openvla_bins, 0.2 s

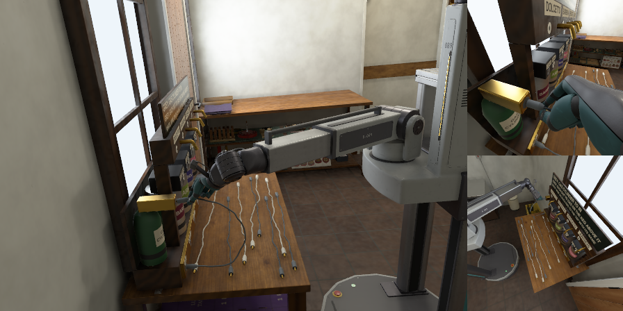R -141 146 1099, -55 80 24, -9 -34 94, 0, tips 13 47 120, 16 61 122, 6 37 79, -8 28 65, -17 31 57. Base. Camera 798, -8 -94 -34

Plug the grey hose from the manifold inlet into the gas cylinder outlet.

125 129 128 128 128 128 0 129 132 125 129 124 126 128 128 127 128 128 127 128 128 128 128 128 128
